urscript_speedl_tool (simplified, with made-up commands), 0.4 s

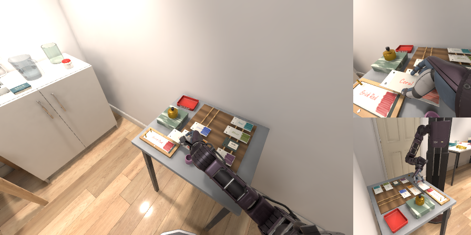R 33 544 386, -58 71 41, 58 0 82, 27, tips 13 11 105, 12 64 105, 5 38 53, -8 36 47, -18 35 43. Base. Head -10 47. Camera 1387, 0 73 69, 100 0 0

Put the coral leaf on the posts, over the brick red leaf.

speedl(in_tool([0.111, -0.087, 0.121, 0.00, 0.00, 0.00]), a=5)
rq_move(217)
set_thumb([-0.002, -0.017, 0.001])
set_index([0.000, 0.017, 0.003])
set_middle([0.000, 0.000, 0.004])
set_ring([0.000, 0.000, 0.000])
set_little([0.002, -0.003, 0.002])
set_base([0.000, 0.000, 0.000])
set_head([0.00, 0.00])
